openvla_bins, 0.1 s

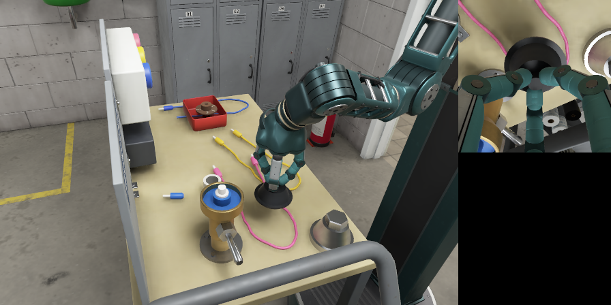R 95 57 693, -3 80 60, 71 44 -55, 11, tips 0 -12 152, 13 7 152, -12 7 151. Camera 583, 3 -80 -60

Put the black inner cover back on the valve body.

127 114 116 128 128 128 0 128 128 128 128 128 128 128 128 128
